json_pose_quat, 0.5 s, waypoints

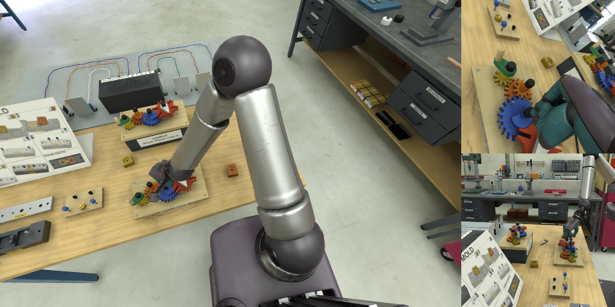R 375 334 103, 0 0 -100, 63 77 0, 0, tips 21 44 81, 17 47 124, 6 43 75, -10 40 66, -23 39 60. Base. Camera 10 143 836, 53 -9 -85, -17 -99 0
{"arm": {"position": [0.375, 0.334, 0.103], "rotation": [0.002, 0.336, 0.942, 0.000], "gripper": 0.000, "thumb": [0.021, 0.044, 0.081], "index": [0.017, 0.047, 0.124], "middle": [0.006, 0.043, 0.075], "ring": [-0.010, 0.040, 0.066], "little": [-0.023, 0.039, 0.060]}, "base": [0.000, 0.000, 0.000]}

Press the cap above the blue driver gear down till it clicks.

{"arm": {"position": [0.373, 0.330, 0.083], "rotation": [0.001, 0.336, 0.942, 0.000], "thumb": [0.022, 0.045, 0.081], "index": [0.017, 0.048, 0.125]}}
